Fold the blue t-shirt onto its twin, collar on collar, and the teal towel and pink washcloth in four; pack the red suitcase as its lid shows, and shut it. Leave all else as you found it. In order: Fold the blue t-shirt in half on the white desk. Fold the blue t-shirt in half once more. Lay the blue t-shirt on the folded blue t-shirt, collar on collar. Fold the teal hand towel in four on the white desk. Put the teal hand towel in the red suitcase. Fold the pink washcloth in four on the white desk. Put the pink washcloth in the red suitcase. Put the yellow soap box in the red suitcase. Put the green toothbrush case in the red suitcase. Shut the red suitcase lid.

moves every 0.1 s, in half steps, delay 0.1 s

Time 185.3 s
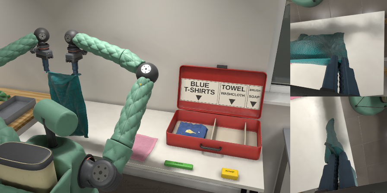C527 R392660649497600492468491406004e499640592 L343660665498600492422503562005e245657613

hold
hold
hold
hold
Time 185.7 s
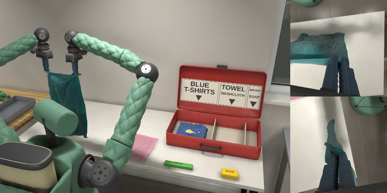C527 R392660649497600492468491406004e499640592 L343660665498600492422503562005e245657613

hold
hold
hold
hold
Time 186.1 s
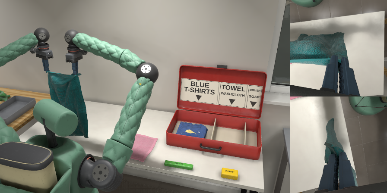C527 R392660649497600492468491406004e499640592 L343660665498600492422503562005e245657613

R505504504 L503504502
R507514510 L504514511
R512524521501500498500 L509526522
R512530527 L511530528502500501500
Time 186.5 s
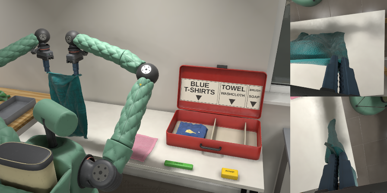C527 R393663651497600492468492406004e500642593 L344663668498600492422503562005e245658614

R513530532503498500500 L513530532
R515530534e497522520 L513528532503500500500
R516526535 L514526535e514504521
R515524536 L512524537503500500500e517502520
